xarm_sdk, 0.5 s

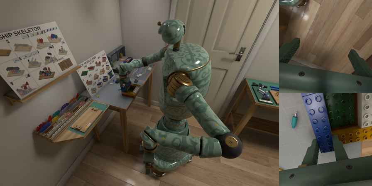R 465 -165 65, 1 0 -100, -97 25 -1, 31. L 215 470 83, 0 0 -100, 0 100 0, 110. Base. Camera 227 824 792, 8 -79 -61, -100 -10 0
right.set_servo_cartesian([464.7, -165.2, 65.2, -179.6, 0.0, -104.7])
right.set_gripper_position(236)
left.set_servo_cartesian([215.1, 469.9, 83.0, -179.7, -0.1, 179.9])
left.set_gripper_position(850)
base.move(0.0, 0.0, 0.0)

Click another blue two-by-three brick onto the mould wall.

right.set_servo_cartesian([464.4, -165.4, 64.8, -180.2, -0.5, -104.3])
right.set_gripper_position(314)
left.set_servo_cartesian([215.5, 469.5, 83.5, -179.7, -0.1, 179.9])
base.move(0.1, -0.1, 0.0)
